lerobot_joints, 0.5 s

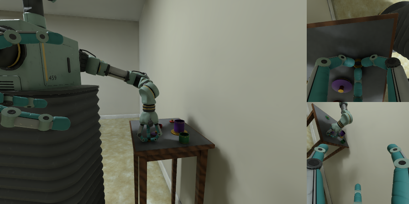R joints 57 114 -85 133 8 40 108, 323 -315 294, 60 78 -15, 75 -49 44, 142, tips 0 -82 147, 71 41 147, -71 41 147. L joints 71 33 -92 109 -141 100 -91, 435 125 4, 0 0 -100, -75 -66 0, 17, tips 0 17 133, 14 -9 133, -14 -8 133. Torso joints 369. Camera 522 -544 314, -10 98 -17, 99 10 1
{"right_j1.pos": 57.4, "right_j2.pos": 114.2, "right_j3.pos": -84.7, "right_j4.pos": 133.3, "right_j5.pos": 7.6, "right_j6.pos": 39.9, "right_j7.pos": 107.8, "right_grip.pos": 100, "right_thumb_x.pos": 0.0, "right_thumb_y.pos": -81.8, "right_thumb_z.pos": 146.7, "right_index_x.pos": 70.7, "right_index_y.pos": 40.8, "right_index_z.pos": 146.7, "right_middle_x.pos": -70.7, "right_middle_y.pos": 40.8, "right_middle_z.pos": 146.7, "left_j1.pos": 70.7, "left_j2.pos": 32.7, "left_j3.pos": -92.5, "left_j4.pos": 108.8, "left_j5.pos": -140.6, "left_j6.pos": 99.8, "left_j7.pos": -91.4, "left_grip.pos": 12, "left_thumb_x.pos": 0.0, "left_thumb_y.pos": 17.3, "left_thumb_z.pos": 132.8, "left_index_x.pos": 14.4, "left_index_y.pos": -8.6, "left_index_z.pos": 133.0, "left_middle_x.pos": -14.0, "left_middle_y.pos": -7.7, "left_middle_z.pos": 133.3, "t1.pos": 368.7}

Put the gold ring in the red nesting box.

{"right_j1.pos": 57.4, "right_j2.pos": 114.2, "right_j3.pos": -84.7, "right_j4.pos": 133.3, "right_j5.pos": 7.6, "right_j6.pos": 39.9, "right_j7.pos": 107.8, "right_grip.pos": 100, "right_thumb_x.pos": 0.0, "right_thumb_y.pos": -81.8, "right_thumb_z.pos": 146.7, "right_index_x.pos": 70.7, "right_index_y.pos": 40.8, "right_index_z.pos": 146.8, "right_middle_x.pos": -70.7, "right_middle_y.pos": 40.8, "right_middle_z.pos": 146.8, "left_j1.pos": 72.6, "left_j2.pos": 33.4, "left_j3.pos": -92.1, "left_j4.pos": 110.6, "left_j5.pos": -139.7, "left_j6.pos": 101.1, "left_j7.pos": -91.2, "left_grip.pos": 1, "left_thumb_x.pos": 0.0, "left_thumb_y.pos": 16.3, "left_thumb_z.pos": 130.8, "left_index_x.pos": 11.4, "left_index_y.pos": -6.6, "left_index_z.pos": 130.0, "left_middle_x.pos": -9.9, "left_middle_y.pos": -5.7, "left_middle_z.pos": 130.3, "t1.pos": 368.7}
